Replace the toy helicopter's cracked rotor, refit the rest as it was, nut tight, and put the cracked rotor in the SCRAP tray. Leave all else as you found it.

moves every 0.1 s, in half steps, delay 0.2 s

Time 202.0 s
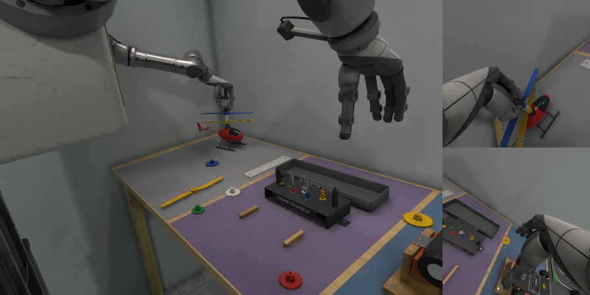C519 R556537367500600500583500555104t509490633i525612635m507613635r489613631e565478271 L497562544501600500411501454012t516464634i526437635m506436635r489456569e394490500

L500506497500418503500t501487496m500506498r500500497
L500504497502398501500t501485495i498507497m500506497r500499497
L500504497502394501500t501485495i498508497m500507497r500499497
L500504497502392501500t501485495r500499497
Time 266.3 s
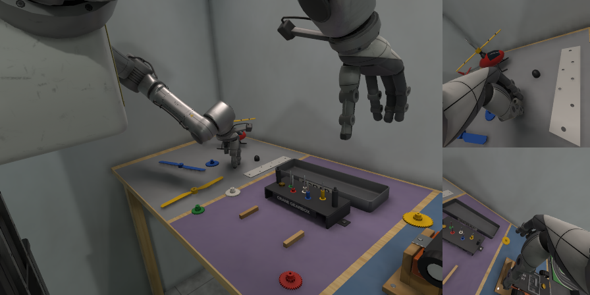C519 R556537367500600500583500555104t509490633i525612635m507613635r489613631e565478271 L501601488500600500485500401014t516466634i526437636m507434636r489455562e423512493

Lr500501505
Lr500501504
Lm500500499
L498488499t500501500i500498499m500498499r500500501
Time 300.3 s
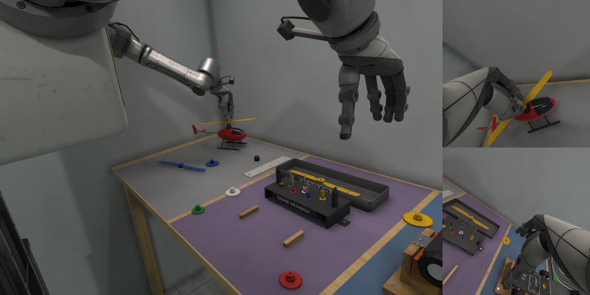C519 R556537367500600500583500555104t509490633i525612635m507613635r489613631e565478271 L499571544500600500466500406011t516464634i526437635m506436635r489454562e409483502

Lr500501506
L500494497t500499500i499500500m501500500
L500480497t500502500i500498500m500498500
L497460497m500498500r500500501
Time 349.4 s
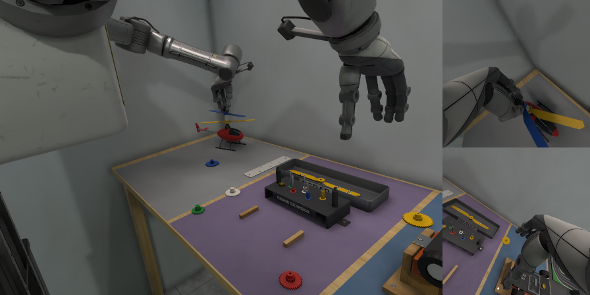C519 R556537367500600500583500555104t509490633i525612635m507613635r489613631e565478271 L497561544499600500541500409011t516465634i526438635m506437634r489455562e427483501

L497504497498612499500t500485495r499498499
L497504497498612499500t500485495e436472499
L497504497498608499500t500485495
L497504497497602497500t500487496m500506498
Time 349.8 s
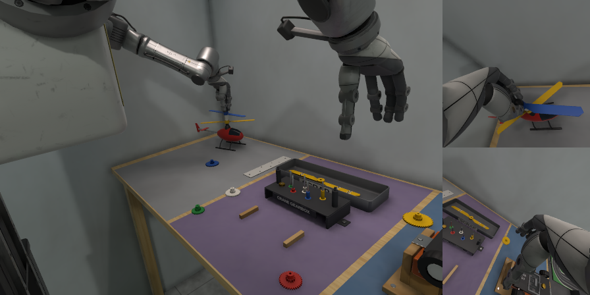C519 R556537367500600500583500555104t509490633i525612635m507613635r489613631e565478271 L497562544499600500470499405011t516465634i526438635m507437634r489454560e408477502

L497500497498568496500t500495499i499503499m500502499
L497498497500528497500t500501500i499500500m500501500
L497496497i500499500m500499500
L497494497t500501500
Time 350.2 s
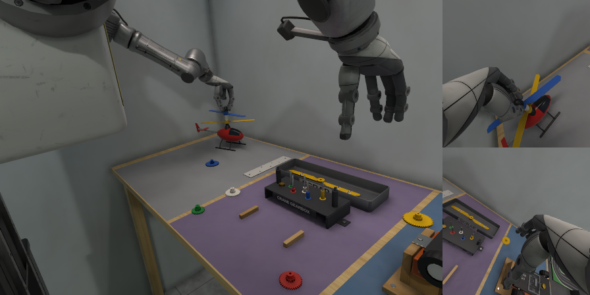C519 R556537367500600500583500555104t509490633i525612635m507613635r489613631e565478271 L497562544499600500416499446012t516465634i526437635m507436635r488453560e402470502

Li500499500m500499500
L498496499501498498500t500502500i500498500m500498500
L500498497500464500500t499504500i500496500m500496500
L498498496500420500500t500503500
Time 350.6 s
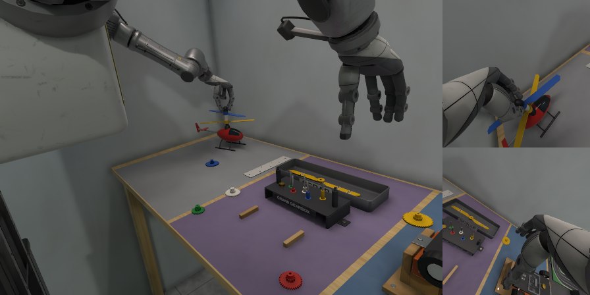C519 R556537367500600500583500555104t509490633i525612635m507613635r489613631e565478271 L497561544499600499415499447015t516467634i526436635m507435635r488453560e402469502

L500498497502396501500t500501500i500497500m500497500r500501502
L501498498503390500500i500497500m500498500r501503506
L503498497503390500500r501503507
L501498496502390501500r500502507
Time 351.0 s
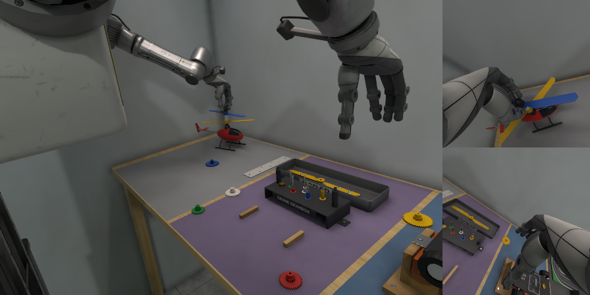C519 R556537367500600500583500555104t509490633i525612635m507613635r489613631e565478271 L497561544500600499459499409023t515470634i526431635m507431635r489454562e403475502

L500496497500390503500m500499500r500500505e600534492
L500498497500390503500r500500503
L503496497500388503500e614524478
L501496496500392503500r500500501
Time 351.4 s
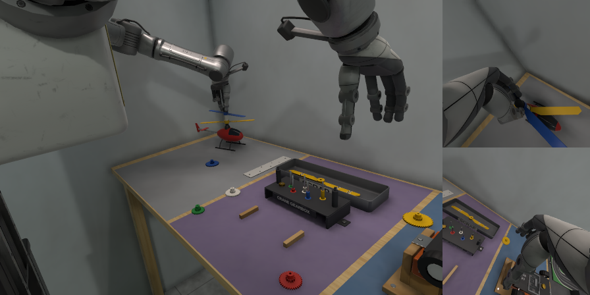C519 R556537367500600500583500555104t509490633i525612635m507613635r489613631e565478271 L497561544501600499538499408024t515470634i526429635m507429635r489456570e419483502

L499494494502426504500
L499498494
L498498496502494501500
hold
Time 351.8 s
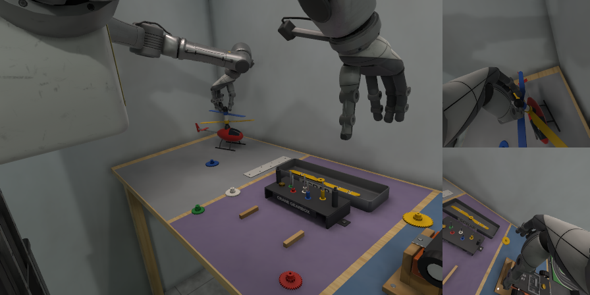C519 R556537367500600500583500555104t509490633i525612635m507613635r489613631e565478271 L497561544500600500586500448024t515470634i526429635m507429635r489456571e437488498

hold
hold
hold
hold
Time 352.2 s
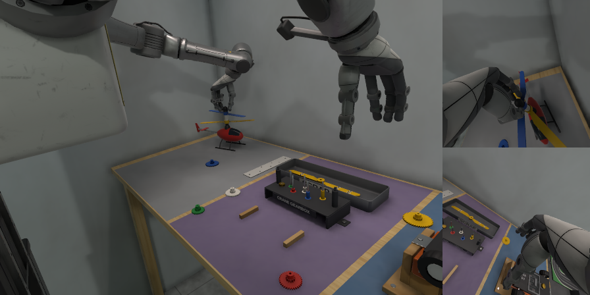C519 R556537367500600500583500555104t509490633i525612635m507613635r489613631e565478271 L497561544500600500586500449024t515470634i526429635m507429635r489456571e439488497

L500498500
hold
L498498499
hold
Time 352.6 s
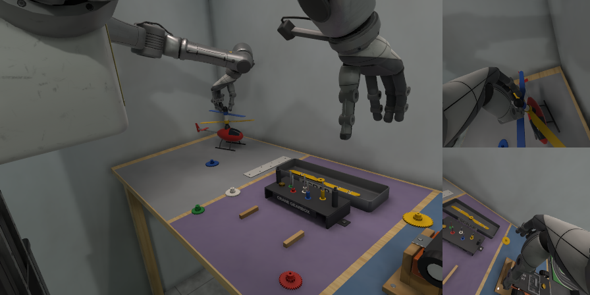C519 R556537367500600500583500555104t509490633i525612635m507613635r489613631e565478271 L497561544500600500586500449024t515470634i526429635m507429635r489456571e439488497

hold
L496498499
L494496498t500499500i500501500m500501500
Lt501496500i500505500m500504500
hold
Lt501497500i500505500m500504500
Lt500502500i500505500m500504500
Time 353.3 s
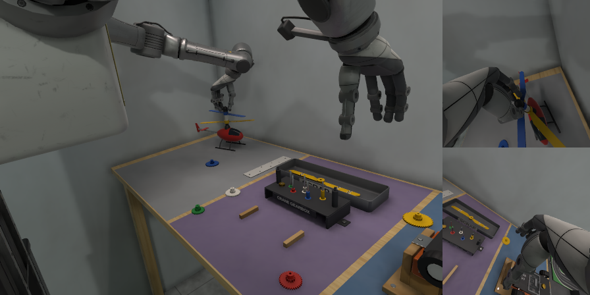C519 R556537367500600500583500555104t509490633i525612635m507613635r489613631e565478271 L497561544500600500586500449023t515469634i526430635m507429635r489456571e438488497

Li500505500m500504500
Li499500500m500504500
Lm500504500
Lm500502500
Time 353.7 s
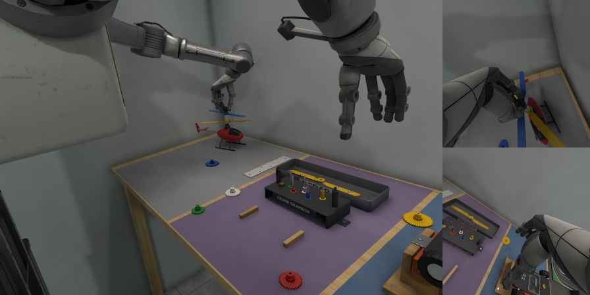C519 R556537367500600500583500555104t509490633i525612635m507613635r489613631e565478271 L497561544500600500586500449016t515468634i526437636m507435635r489456571e439488497

Lt500494499i500505499m500502499r500500499
Lt501490498i500507498m500503498r500500497
Lt500493499i500505499
Lt500492498i499505499r500500497
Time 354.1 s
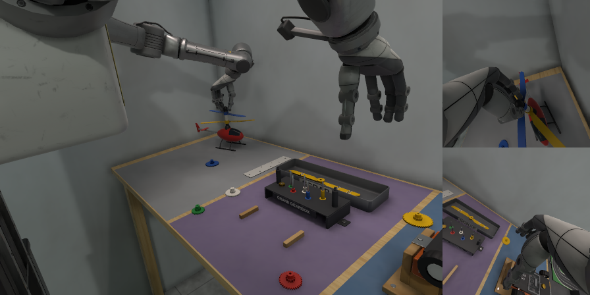C519 R556537367500600500583500555104t509490633i525612635m507613635r489613631e565478271 L497561544500600500586500449015t515468634i525437635m507438635r489456571e438488497

L498502499t500491497m500504498r500500497
L498506499500506500500t501490497i498506498m500505498r500500497
L498504499500544500500t501488497i498507498m500506498r500500497e471490510
L497504497500586500500t501487497m499507498r500499497
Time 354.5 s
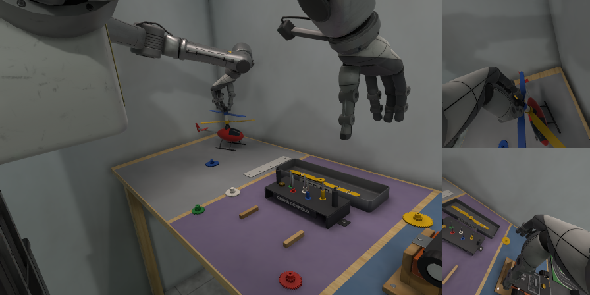C519 R556537367500600500583500555104t509490633i525612635m507613635r489613631e565478271 L497561544500600500586500449012t516466634i526439636m507438635r489456567e439488497

L494504498498608499500t501486496i499508497m499507497r500499497e408470523
L494504498497612500500t501484495i499509496r500499497
L494504498498612499500t501484495r500499498
L497504497498612499500t501484495i498508497r500499498e414472507
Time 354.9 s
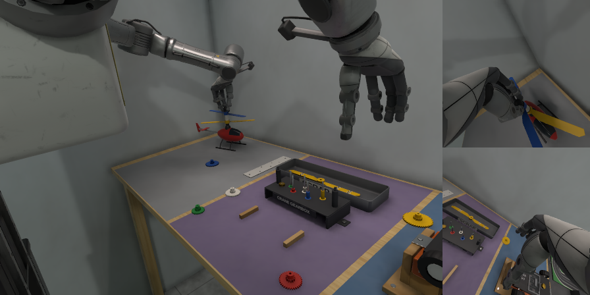C519 R556537367500600500583500555104t509490633i525612635m507613635r489613631e565478271 L497562544500600500549500413010t516466634i526439636m506439635r489455563e426484501

L497502497498614499500t501485496r500499499
L494502498498612499500t501485496r500499499
L494502498500606497500t501485495e457468498
L494504498498600499500t501487496i498508497m500506498
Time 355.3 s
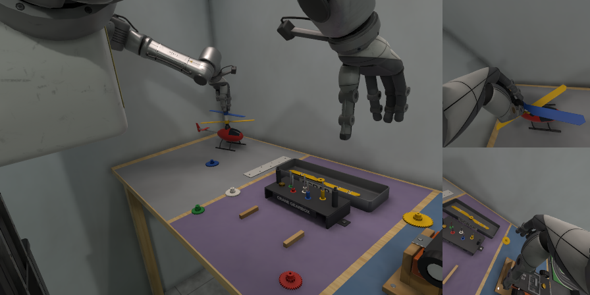C519 R556537367500600500583500555104t509490633i525612635m507613635r489613631e565478271 L497562544499600500468499405010t516465634i526440635m506439634r489454560e407477502

L496500499500568497500t500494499i499504499m500503499
L497498500500530497500t500501500i500500499m500501500
L497496500i500499500m500499500
L497494500t500501500
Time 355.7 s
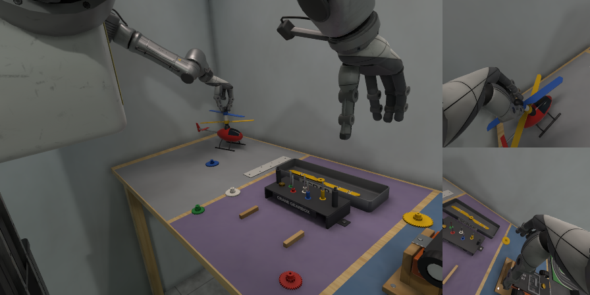C519 R556537367500600500583500555104t509490633i525612635m507613635r489613631e565478271 L497562544499600500418499443010t516465634i526440635m506439634r489453560e402470502

Li500499500m500498500
L498494496500498500500t500501500i500498500m500498500
Re500504503 L499498494500468500500t499505500i500494500m500493500r500501502e494532501
L498498496500424500500t499504500i499491500m500493500r500501505
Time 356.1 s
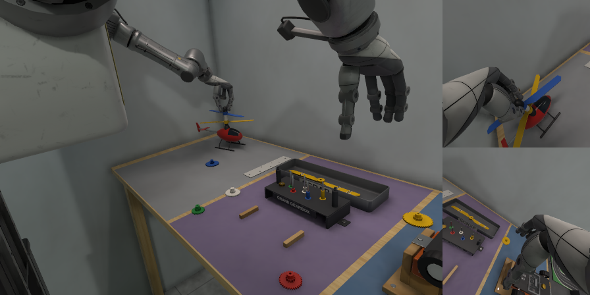C519 R556537367500600500583500555104t509490633i525612635m507613635r489613631e565478271 L497561544500600499414499448014t516468634i526438635m506437635r489453560e402469502

L498498499500396500500i499493500r500501506
L501496498503388500500t500499500i499497500r500501506
L503498497502388501500r500501505
L503498497502388501500m501499500r500502505e595534498
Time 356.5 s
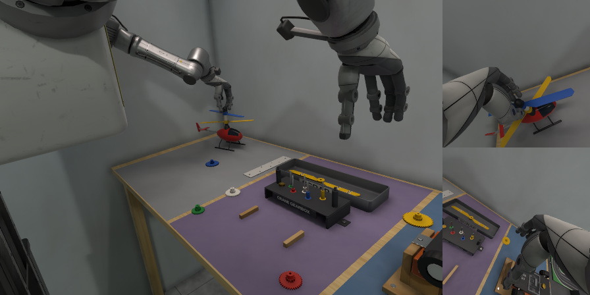C519 R556537367500600500583500555104t509490633i525612635m507613635r489613631e565478271 L496561544500600498447499415026t515472634i526429635m506430635r489455565e402476502

L500498497503388503500t500499500r500501503
L500498497502388504500e615530487
L500498497500388503500e613526480
L501496496500390503500
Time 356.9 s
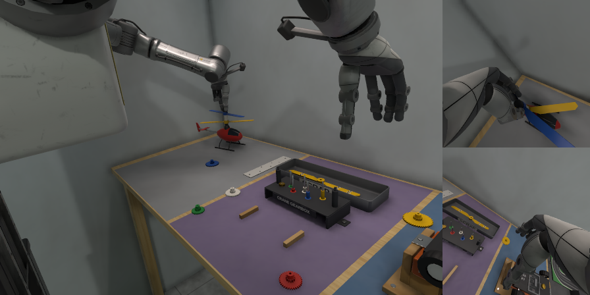C519 R556537367500600500583500555104t509490633i525612635m507613635r489613631e565478271 L497561544502600499517499401025t515470634i525429635m507429635r489457570e418483502

L499496494500422503500
L499496494500466503500
hold
hold
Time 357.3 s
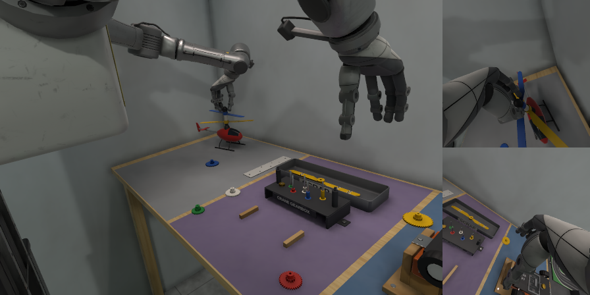C519 R556537367500600500583500555104t509490633i525612635m507613635r489613631e565478271 L497561544501600500584499446025t515470634i525429635m507428635r489457571e437489498

hold
L500500497
hold
hold
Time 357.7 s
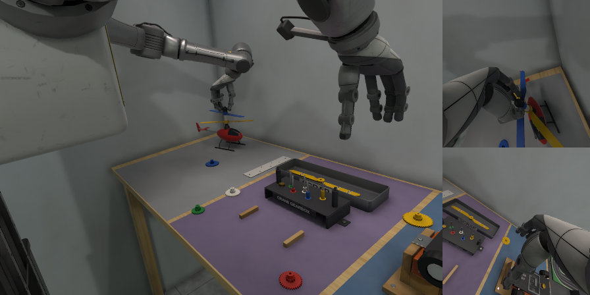C519 R556537367500600500583500555104t509490633i525612635m507613635r489613631e565478271 L497561544500600500586500449025t515470634i525429635m507428635r489457571e438489497

hold
L496498499
L494498498t500499500i500501500m500501500
Lt501496500i500504500m500504500
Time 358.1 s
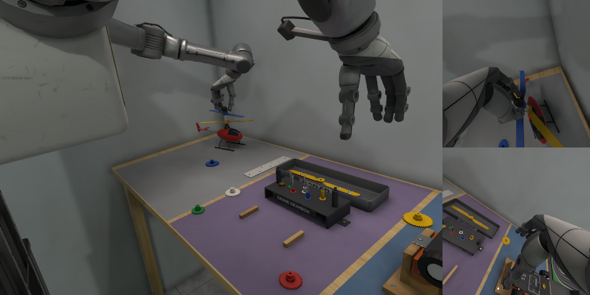C519 R556537367500600500583500555104t509490633i525612635m507613635r489613631e565478271 L497561544500600500586500449025t515470634i525429635m507428635r489457571e438489497

Li500504500
Lt501496500i500505500m500504500
Lt501496500i500505500m500504500
Lt500501500i500505500m500504500
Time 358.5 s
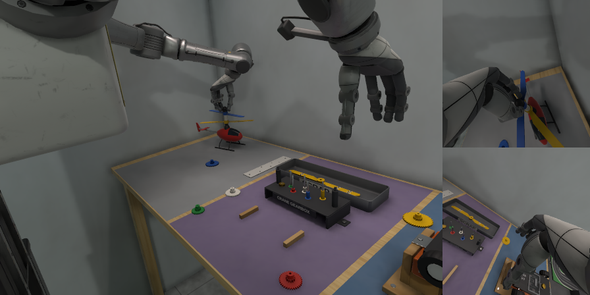C519 R556537367500600500583500555104t509490633i525612635m507613635r489613631e565478271 L496561544500600500586500449018t516467634i525433635m507432635r489457571e438489497

Li500501500m500504500
Lt500496499i500502499m500501500
Lt501487497i499504499m499502499r500500498
Lt502485496i499505498m499503498r500500497
Lt501489497r500500497
